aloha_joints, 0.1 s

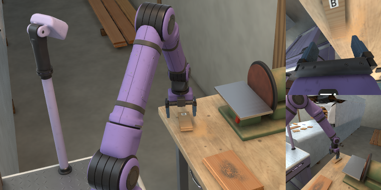R joints -46 38 7 108 -8 34 -17, 601 384 83, 0 0 -100, 96 -27 0, 94. Camera 80 -1132 1162, 20 83 -52, 96 -28 -7
[-0.799, 0.665, 0.116, 1.890, -0.133, 0.592, -0.292, 1.00]

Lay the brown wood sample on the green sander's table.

[-0.775, 0.695, 0.121, 1.876, -0.146, 0.577, -0.329, 1.00]
